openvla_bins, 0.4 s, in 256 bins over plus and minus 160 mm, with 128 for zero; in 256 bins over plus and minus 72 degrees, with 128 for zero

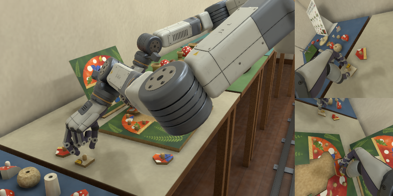R -47 20 1102, 19 91 36, -93 29 -24, 4, tips 15 36 125, 24 53 126, 6 56 126, -10 41 61, -22 40 55. L -175 135 825, 3 92 38, 86 -22 46, 29, tips 15 -24 124, 24 -68 126, 7 -69 125, -10 -40 66, -21 -39 60. Base. Camera 483, -2 -92 -38

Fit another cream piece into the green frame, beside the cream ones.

126 133 129 128 128 128 0 128 128 128 128 128 128 128 128 128 128 128 128 128 128 128 128 142 134 127 128 128 41 128 126 128 128 133 128 128 132 128 128 128 128 128 128 128 128 128 128
